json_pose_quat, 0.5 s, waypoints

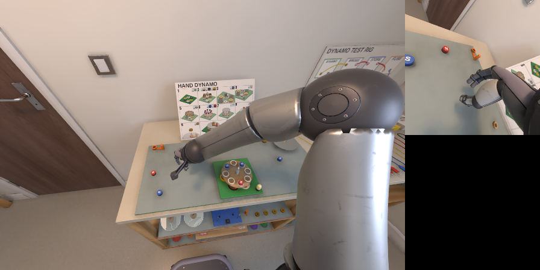R 457 27 70, 0 -1 -100, 87 49 -1, 28, tips 13 19 105, 20 60 106, 6 60 105, -8 34 55. Base. Camera 132 -12 544, 72 -9 -69, -13 -99 0
{"arm": {"position": [0.457, 0.027, 0.070], "rotation": [0.000, 0.505, 0.863, -0.004], "gripper": 0.028, "thumb": [0.013, 0.019, 0.105], "index": [0.020, 0.060, 0.106], "middle": [0.006, 0.060, 0.105], "ring": [-0.008, 0.034, 0.055]}, "base": [0.000, 0.000, 0.000]}

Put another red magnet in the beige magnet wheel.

{"arm": {"position": [0.468, 0.151, 0.048], "rotation": [0.000, 0.402, 0.916, 0.000], "index": [0.020, 0.058, 0.106], "middle": [0.005, 0.060, 0.105]}}
